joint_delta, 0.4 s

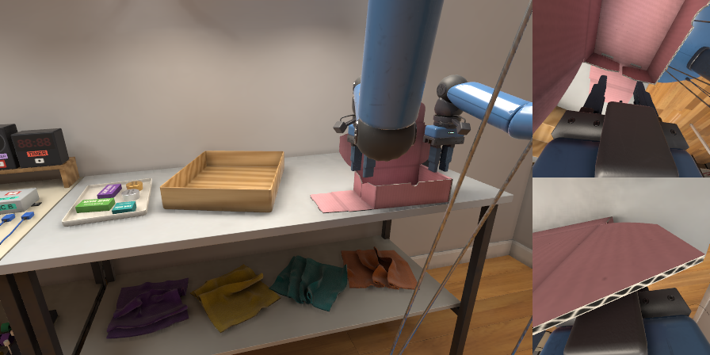R joints -5 7 97 1 -104 5, 475 -174 822, 0 2 -100, 0 -100 -2, 24. L joints -20 10 96 0 -106 -62, 468 70 836, 1 0 -100, -99 -14 -1, 50. Torso joints 692. Base. Camera -321 458 1121, 93 -13 -34, -15 -99 -3

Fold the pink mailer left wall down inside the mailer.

R495499480490519503500 L549487521498489748450 T499 B500500500
